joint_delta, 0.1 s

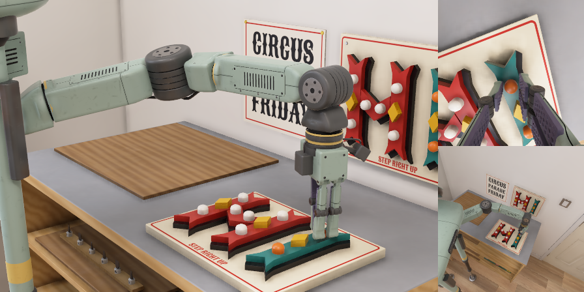R joints 51 103 96 61 76 92 -64, 323 -643 64, 0 0 -100, -73 -68 0, 25. Torso joints 616. Base. Camera -750 -964 556, 86 42 -30, 43 -90 -1

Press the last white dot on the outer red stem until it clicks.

R502504498496498505502509 B500500500
